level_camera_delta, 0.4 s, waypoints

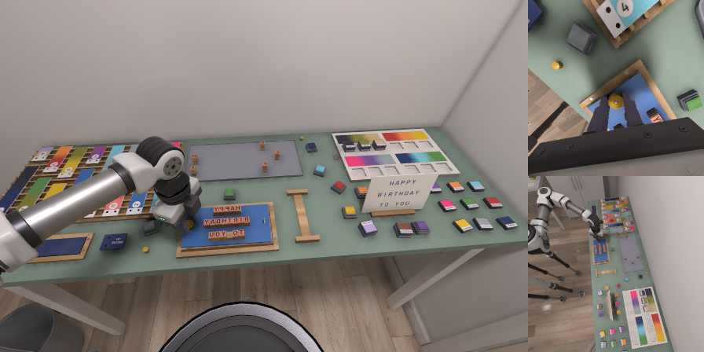R -186 533 322, 0 100 0, 33 0 94, 25. Base. Head -13 48. Camera 570, 0 74 67, 100 0 0

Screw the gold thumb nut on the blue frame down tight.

R500500501500536500488 B500500500
